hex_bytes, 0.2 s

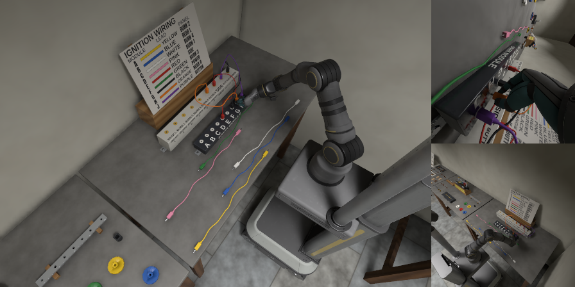R 114 956 833, -66 57 50, -59 2 -81, 1, tips 11 30 104, 14 50 106, 6 38 52. Base. Camera 1873, 1 85 52, 100 -1 0

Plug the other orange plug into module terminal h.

800800800800800800FE281183B7E68147C17DD800800800800800800
